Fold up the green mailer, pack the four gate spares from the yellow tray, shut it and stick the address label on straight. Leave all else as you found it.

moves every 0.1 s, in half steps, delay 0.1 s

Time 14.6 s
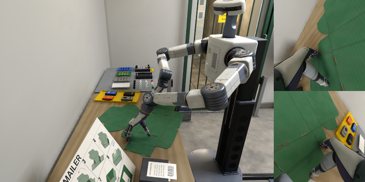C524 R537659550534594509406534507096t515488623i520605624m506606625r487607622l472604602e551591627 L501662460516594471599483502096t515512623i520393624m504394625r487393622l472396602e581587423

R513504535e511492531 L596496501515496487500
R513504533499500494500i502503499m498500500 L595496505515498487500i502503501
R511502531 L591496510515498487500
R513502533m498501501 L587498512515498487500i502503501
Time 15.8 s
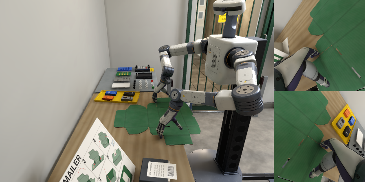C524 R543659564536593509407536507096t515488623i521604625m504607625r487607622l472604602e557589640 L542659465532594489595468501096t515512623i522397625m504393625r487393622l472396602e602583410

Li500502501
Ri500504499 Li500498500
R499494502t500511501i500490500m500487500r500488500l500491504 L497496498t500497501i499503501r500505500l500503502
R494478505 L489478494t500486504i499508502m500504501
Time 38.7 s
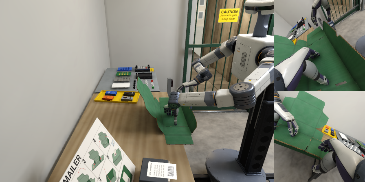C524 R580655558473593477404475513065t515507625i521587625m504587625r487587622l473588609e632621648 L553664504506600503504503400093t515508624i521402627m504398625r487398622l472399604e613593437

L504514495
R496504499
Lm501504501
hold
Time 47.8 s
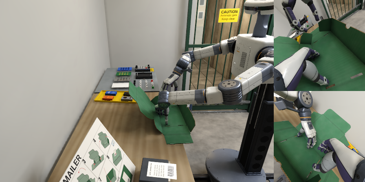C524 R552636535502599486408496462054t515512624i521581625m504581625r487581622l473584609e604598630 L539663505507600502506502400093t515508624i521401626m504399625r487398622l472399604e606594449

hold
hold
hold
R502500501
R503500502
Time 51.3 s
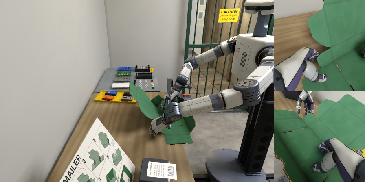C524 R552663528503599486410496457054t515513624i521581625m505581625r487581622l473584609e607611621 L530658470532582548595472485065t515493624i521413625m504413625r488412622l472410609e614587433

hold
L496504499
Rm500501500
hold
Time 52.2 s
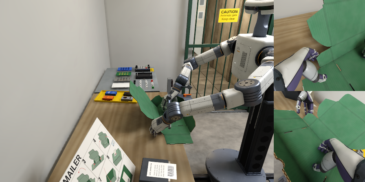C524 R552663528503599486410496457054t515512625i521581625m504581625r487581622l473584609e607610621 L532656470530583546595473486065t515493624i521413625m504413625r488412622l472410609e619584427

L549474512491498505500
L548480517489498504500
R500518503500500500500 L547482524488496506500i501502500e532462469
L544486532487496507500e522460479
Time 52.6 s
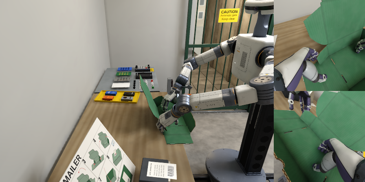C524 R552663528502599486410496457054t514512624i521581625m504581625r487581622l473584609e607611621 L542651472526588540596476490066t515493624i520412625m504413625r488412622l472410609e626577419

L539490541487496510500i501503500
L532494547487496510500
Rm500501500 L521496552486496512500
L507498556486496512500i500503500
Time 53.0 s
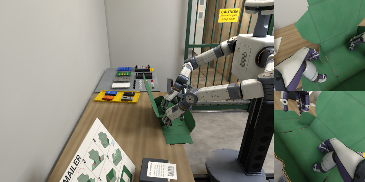C524 R552663528502599486410496457054t515512624i521581625m504581625r487581622l473584609e607611621 L550649480519593532598482495065t515493624i521413625m504413625r488412622l472410609e628571418

Rt502500500 L491500557485496513500
L478502554486496512500
L469504549487498513500e456498537
Re502502504 L464510546487498513500i501500500
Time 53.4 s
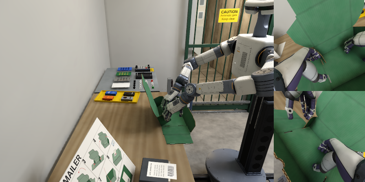C524 R552663528503599486410496457054t515512624i521581625m504581625r487581622l473584609e607611621 L548649490509597523600491499064t515493624i521415625m504413625r488412622l472410609e621571424

L467512535489498511500i501499500
L480508520
Rm501501501 L497490500i500498500
R502516501 L511456489
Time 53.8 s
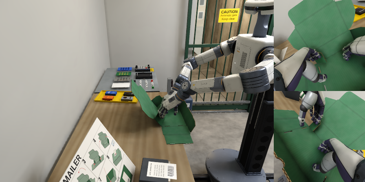C524 R552663528503599486410497457054t515512624i521581625m504582625r487581622l473584609e607610621 L543650496503598517600497501064t515493624i521415625m504413625r488412622l472410609e616571428

L519426482i500498500
L522414482i500498500
Rm500501500 L519430485
Rt500499501 L510464490
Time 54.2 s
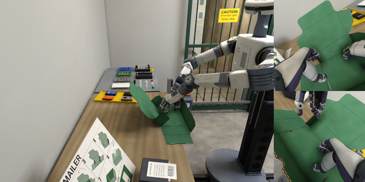C524 R552663528503599486410496457054t516513624i521581625m504582626r487581622l473584609e607610622 L547636493502598517600497501065t515493624i521413625m504413625r488412622l472410609e622565422

L501490496i500501500
hold
hold
hold
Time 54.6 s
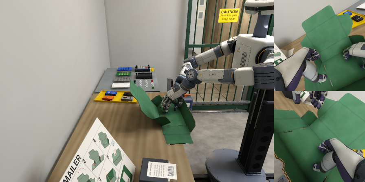C524 R552663528503599486410496457054t515513625i521581625m504582625r487581622l473584609e607610622 L548633492503598517600497501065t515493624i521413625m504413625r488412622l472410609e623564422

Rm499500500 L499504466512504494500t500509500i500490500m500490500r500491500l500492497
L499506433525510491500t500514500i500488501m500485500r500486500
L499506410535510491500l500492496e565516452
L496508411538510494500i500494500l500494497e561516461
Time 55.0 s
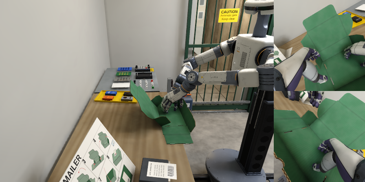C524 R552663528503599486410496457054t515513625i521581625m504582625r487581622l473584609e607610621 L548633485508596527600493496087t515504625i521403626m504402626r487402622l472404606e631566415

L484512419540508498500
L471518427539504502500
Rm501499501 L458520434541500506500
Rt501498500 L452524438541498509500
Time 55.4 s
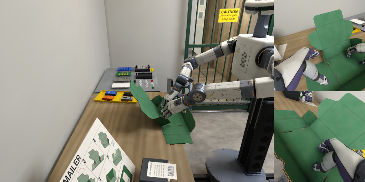C524 R553663528503599486410496457054t515513625i521581625m504582625r487581622l473584609e607610621 L545635470510585551599495490094t515508624i521399626m504399625r488398622l473400605e638574412

L451524442543498510500
L451524446541498512500
L446530455539496512500e472586536
Rt501498500 L443536469535496510500e460592555
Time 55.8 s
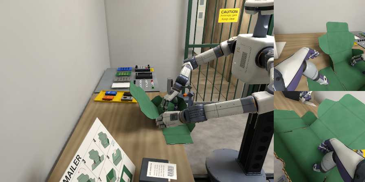C524 R552663528503599486410496457054t515512624i521581625m504581626r487581622l473584609e607610622 L535639459504568573600504491094t515508624i521399626m504399625r488398622l473400605e634589416

L448546498525498507500e454580563
L455550528513498503500e457564562
Rm500500499 L459550546e461552561
L462546552e465544559
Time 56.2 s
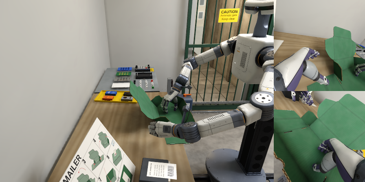C524 R552663528502599486410496457054t515512624i521581625m504581626r487581622l473584609e607610621 L525647460500556583599510494094t515508624i521399626m504399625r488398622l473400605e625603429

L473532555500502500500
L486514557503506500500
Rm500500501 L495502559503508500500
L499496557503508500500
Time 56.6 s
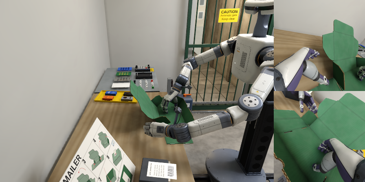C524 R552663528503599486410496457054t515512624i521581625m504581625r487581622l473584609e607610621 L521652471502555584599509491094t515508624i521399626m504399625r488398622l473400605e621608436

L512484540504510501500
Rt501499501 L528470516504510501500
Rm499500500 L540464501506508505500
L546470503508506506500
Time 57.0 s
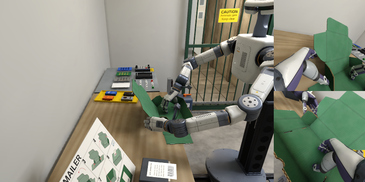C524 R552663528503599486410496457054t515512624i521581625m504581625r487581622l473584609e607610621 L525648478507553585598510485094t515508624i521399626m504399625r488398622l473400605e625608432

L549486508511500509500i500500499e561524464
Rm500501500 L549500515513496510500e565538475
Rt502499500 L538524522513492510500e555550495
L522540530509488507500i500497498e541550509
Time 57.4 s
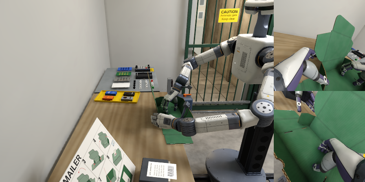C524 R552663528503599486410496457054t515512625i521581625m504581625r487581622l473584609e607610622 L535645480503547588598518487092t515508624i521402627m504399625r488398622l473400605e637614427

L512550537508486506500i500495497e531554522
Rm500500501 L508550539506484505500i500494497e531556529
L510548543504480508500i500492496
L511542544500474513500i501491496
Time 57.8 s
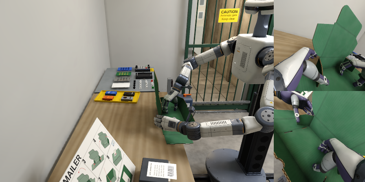C524 R552663528503599486410496457054t515512624i521581625m504582625r487581622l473584609e607610621 L538654487492542590597523498094t516508624i521401626m504399625r488398622l473400605e644625431

L509534530500480510500t499499500i501493497
L506530515i501496497
L500528503
Rt502498501 L499526502
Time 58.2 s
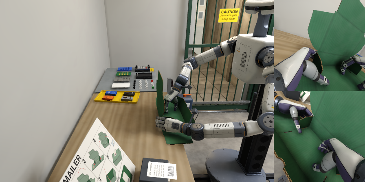C524 R553663528503599486410496457054t515513624i521581625m504582626r487581622l473584609e607610621 L539660493480541589596528509096t515508624i521395624m504399625r488398622l473400605e649631435

L500518500i500501500
Lt495500500i500503502
Lt492501500i500505503
L500510503t491502499i500506503
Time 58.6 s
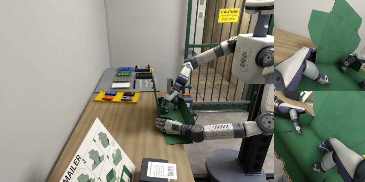C524 R553663528503599486410496457053t515513625i521581625m504582626r487581622l473584609e607610621 L539662492480541589596527509095t521506625i521394623m504399625r488398622l473400605e649631436

Lt490502499i500506503
Lt489503498i500506502
Rt502497500 Lt488503498i500507502
Li500504501r500501500l499500500
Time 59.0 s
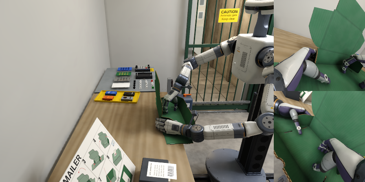C524 R553663528503599486410497457053t515513625i521581625m504582626r487581622l473584609e607610621 L539661492479540589596527510094t520507625i521397625m504399625r488398622l473400605e649632436

Lt494496501i500499500m500501500r500504500l500502501
Rm500500499 Lt495491502i499500500m500503500
R502482501 Lt496493502i500499500m500502500
R500432503 Lt495494501i500502501
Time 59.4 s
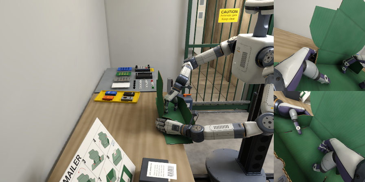C524 R553663528503599486410497457053t515513624i521581625m504581625r487581622l473584609e607609622 L539662492480540589596527509090t521504625i521397625m504400625r488402622l473402606e649632436

R498388509496502505500t500499500 Lt494497500i500504501r500501500l499500500
R507380521497502508500t499501499e487448536 Lt493497500m500501500
R521408552496508518500 Lt493498500i500502501l499501500
R531448590494514528500t499502500 Lt493500500i501500500m500499500l499500500
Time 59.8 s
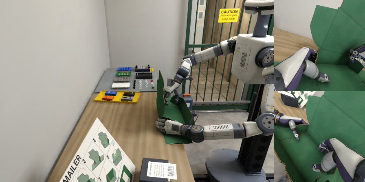C524 R554643531499599485409492458055t516511624i521581625m504581625r487581622l473584609e605601629 L539662492480541589596528509087t521502626i521399626m504401625r488403622l473403606e649632436

R539482616490518535500 Lt492501500i500499500m500499500
R543498624489518537500 Lr500501500
R545508621489520540500 Lt493503499
R547514615490520543500e621526599 Lt493500499i500504501m500501500l498499500
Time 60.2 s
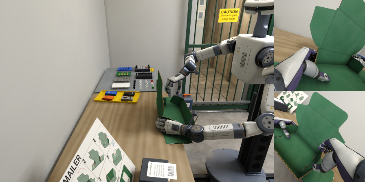C524 R560638553473594480410468471054t516513625i521581625m504582625r487581622l473584609e623607652 L539662492480541589596528509088t521502626i521397625m504400625r488403622l474404607e649632436

R550530592488518544500e619534572 Lt493497500i501505501m500502500
R553550562490516545500e609550542 Lt493498500i501502501
R554570535490516545500e598568511 Lt493499500i501499500m500501500
R555580517490516545500e587574489 Lt493500500m500499500
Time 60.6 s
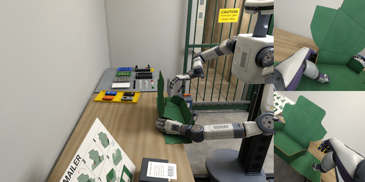C524 R569644569443579479422440485054t516513625i521581625m504582625r487581622l473584609e645616662 L539662492480541589596528509086t521502626i521400626m504402625r488404622l473403606e649632436

R555588510489514547500e576576473 Lt492502499i500498499
R558596507488514549500e566576460
R556602503489514547500e552574446 Lt493503499m500499500
R538604499491510534500 Lt493503499
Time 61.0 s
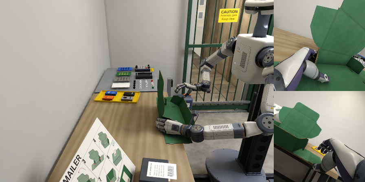C524 R579660572419555481444417499054t516513625i521581625m504582625r487581622l473584609e658630655 L539662492480541589596527509087t521502625i521399626m504401625r488404622l473403606e649632436

R515604497495504519500
R496602499
R490592500
R492556501 Lt493503499l499500500
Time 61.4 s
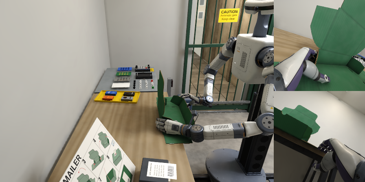C524 R582680572412543481455411503054t516513625i521581625m504582625r487581622l473584609e660639645 L539662492480541589596528509088t521503625i521400626m504401625r488404622l473403606e649632436

hold
hold
hold
hold
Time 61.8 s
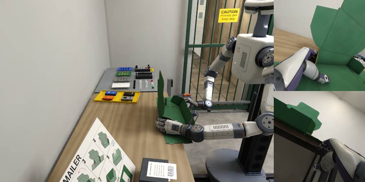C524 R581685572412544481455411503054t516513625i521581625m504582625r487581622l473584609e660640644 L539662492480541589596528509088t521504625i521400626m504401625r488404622l473403606e649632436

R496502499
R480502500500502500500 Li500497499
R462500501
R450500502500502500500
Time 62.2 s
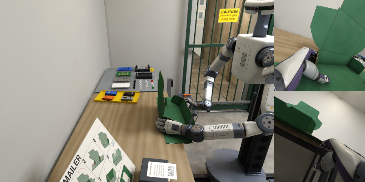C524 R578685572412544482455411503054t516513625i521581625m504582625r487581622l473584609e658640643 L539662492480541589596528509088t521504625i521400626m504401625r488404622l473403606e649632436

R453496499498502499500
R471476492491504493500e483494502
R489452484484504485500
R502438478479504481500m500500501
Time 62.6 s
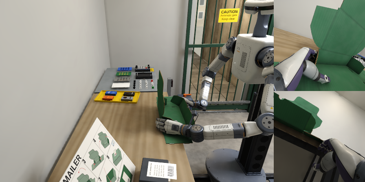C524 R572680571414547482451413509053t516513625i521581625m504581625r487581622l473584609e655639643 L539662492480541589596527509089t521504625i521399626m504401625r488404622l473403606e649632436

R504434478478504480500
R504434478478506480500
R503436477478504480500
R504440472470504479500i500502500
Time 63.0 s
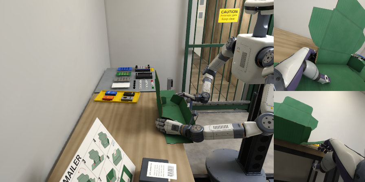C524 R573668566420555476440424524053t516513625i521579625m504581626r487581622l473584609e657638645 L539662492480541589596527509092t523506625i520397625m504401625r488404622l473403606e649632436

R506442469464504477500i500503500e495502496
R509444466458504475500e495504491
R508444463458504475500i501504500e494508485
R508450461469510481500e493520464
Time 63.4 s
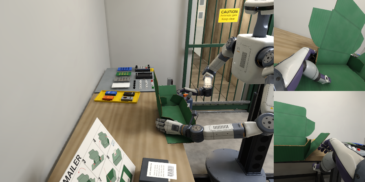C524 R575656559429560463430444544053t516513625i520581625m504581626r487581622l473584609e656639644 L539662492480541589596527509092t523506625i520398625m504401625r488404622l473403606e649632436

R504454455484514488500e486528443
R492458451504514498500e474530429
R479462448521510509500e462522428
R468470450528498509500e453506446 L500508500
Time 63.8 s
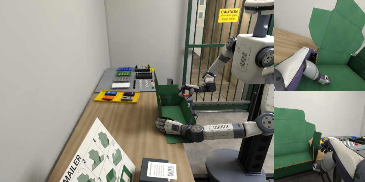C524 R574648550427561468433446551055t515512625i521583625m504581626r487581622l473584609e651644631 L539662492480541589596527509092t523506624i521398626m504401625r488404622l473403606e649632436

R464478452530484501500e448490469
R467492467535480487500i501499501e447480487
R475502480542482475500e446478488
R480508487547488468500e444478477
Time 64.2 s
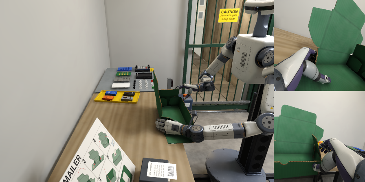C524 R568646544435572477425441530056t514511625i520583626m504581626r487581622l473584609e641641627 L539662492480541589596527509091t522505625i520397625m504401625r488404622l473403606e649632436

R484510488552494469500i501498500e443480463 Lt494501500i501500500
R487512487555500472500t501504500i501500500m500499500r500496500l500496500
R487516490557504476500t501508499i500498499m500497499
R490518490557508479500
